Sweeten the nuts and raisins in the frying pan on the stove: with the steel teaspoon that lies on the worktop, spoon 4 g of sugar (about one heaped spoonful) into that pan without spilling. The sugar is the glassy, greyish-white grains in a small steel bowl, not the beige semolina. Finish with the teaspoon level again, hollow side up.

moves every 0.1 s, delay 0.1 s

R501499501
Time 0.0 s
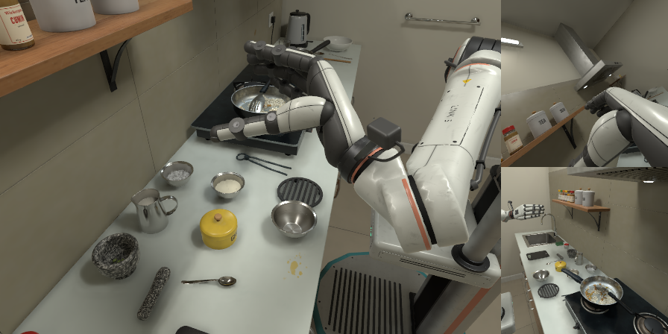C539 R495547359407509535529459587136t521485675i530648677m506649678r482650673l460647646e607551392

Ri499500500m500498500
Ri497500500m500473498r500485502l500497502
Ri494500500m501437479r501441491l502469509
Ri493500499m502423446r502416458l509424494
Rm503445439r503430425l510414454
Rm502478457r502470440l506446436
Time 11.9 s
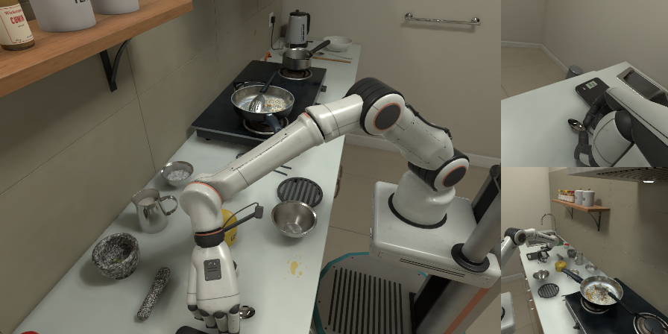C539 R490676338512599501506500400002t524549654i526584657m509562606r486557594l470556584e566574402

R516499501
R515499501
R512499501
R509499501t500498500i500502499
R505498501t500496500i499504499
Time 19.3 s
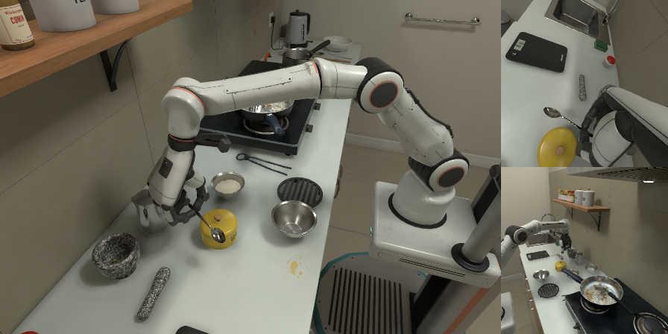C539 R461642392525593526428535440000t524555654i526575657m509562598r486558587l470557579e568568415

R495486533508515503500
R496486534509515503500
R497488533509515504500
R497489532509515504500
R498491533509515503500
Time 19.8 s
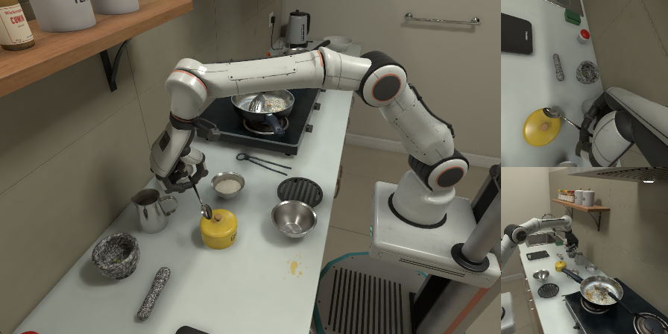C539 R458635411528591531412537469000t525555654i527575657m509562599r486558588l470556580e570566417

R498493533508515503500
R498494533508515504500
R499494532509515504500
R500496532509515504500
R500497532509515504500
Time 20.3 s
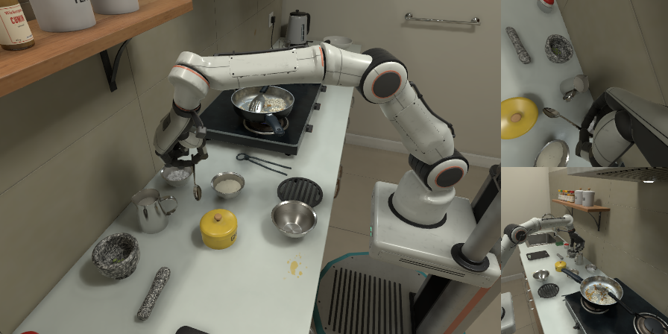C539 R457632429532588534406533502000t525555654i527575657m509562599r486558588l470556580e571566419

R500498532509514504500
R501499532509514504500
R502501532509515504500
R502503531509515505500
R501504530509514505500
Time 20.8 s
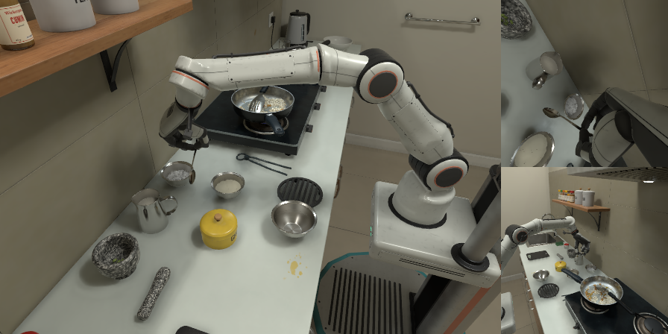C539 R457631446535586537409523534000t525555654i527575657m509562599r486558588l470556580e569567421

R501504531509514505500
R502505530509514505500
R503506530509515505500
R503508529509514505500
R503509529509514505500
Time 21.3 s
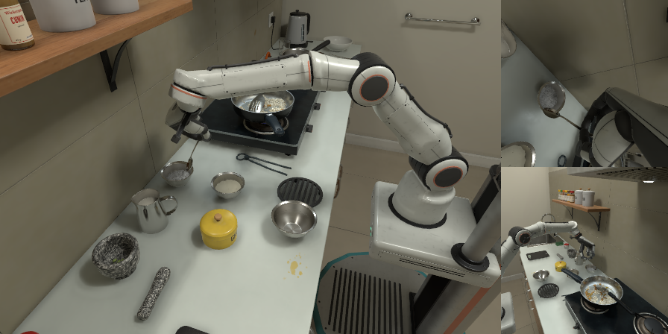C539 R458634463538584539421507561000t525555654i527575657m509562599r486558588l470556580e565571423

R503509524508512505500
R503508521507510504500
R503506515505507503500
R502504510504505502500
R502501505
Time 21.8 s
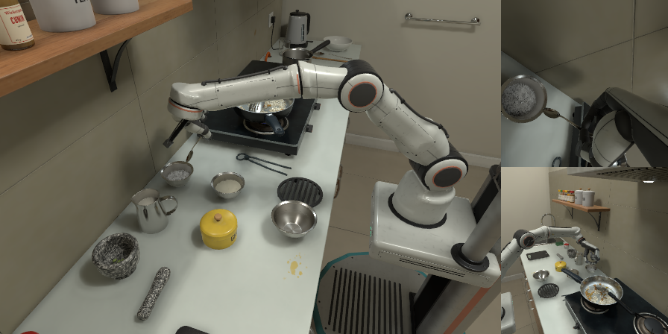C539 R459638475539582542434493575000t525555654i527575657m509562599r486558588l470556580e562575425

hold
hold
hold
R501505497501497503500
R502511494501495506500
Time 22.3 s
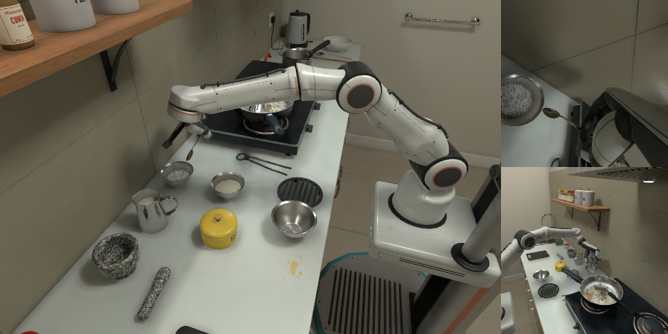C539 R459640475538582543434491575000t525555654i527575657m509562599r486558588l470556580e563574424

R503514491501494507500
R501513491501494507500
R500513493501495505500
R499513494501496504500
R497515495500498503500
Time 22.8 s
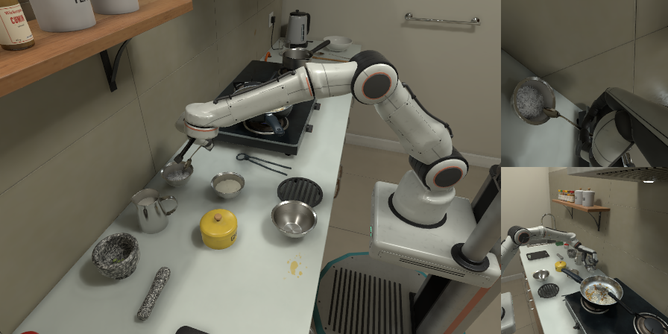C539 R458648471525584548429482568000t525555654i527575657m509562599r486558588l470556580e568568422

R496514496499499502500
R495514497498500502500
R495512497498500503500
R496509497498500503500
R497507497498500503500
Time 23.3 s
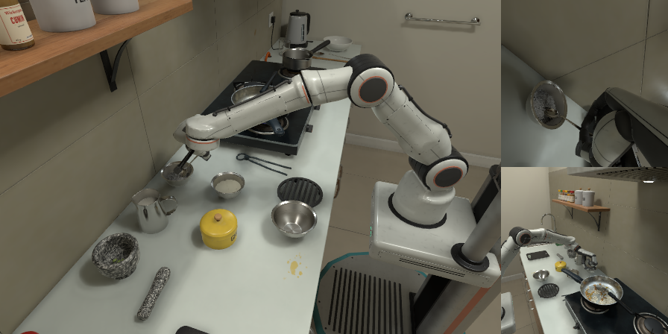C539 R454655468521586546429481568000t525555654i527575657m509562599r486558588l470556580e566570422

R497506497497500504500
R497506498497500505500t501503499i500496497m500500501r500500501l500500501
R498504499497500505500
R499503499497500505500
R499502499497499505500
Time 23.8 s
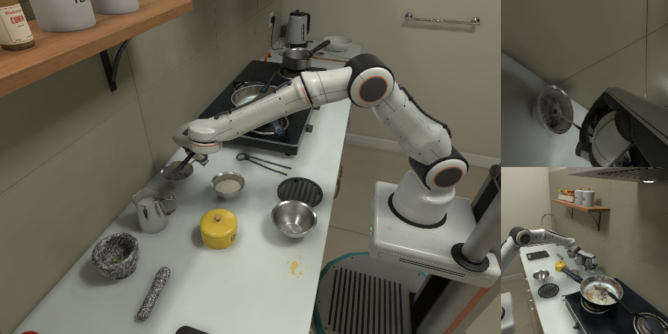C539 R452659467513590542431478569000t524555654i526576657m509562600r486558589l470556581e567570422

R500502500496499505500
R501502500496500505500
R501502500497500505500
R501500501498500504500
R500497501498500504500
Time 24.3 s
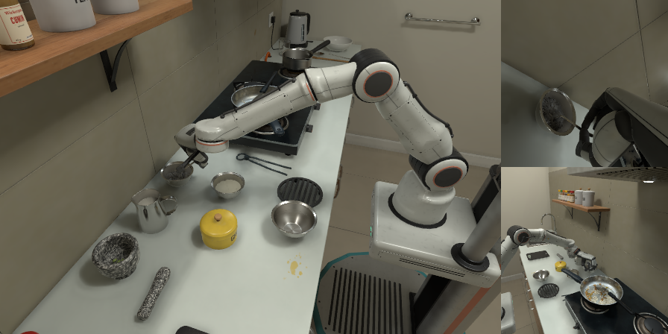C539 R451660466505593537432476570000t524555654i526576657m509562600r486558589l470556581e569567423

R501496501497500503500
R501494501497500503500
R502493501498500504500
R503494501497500505500
R504497502496500506500
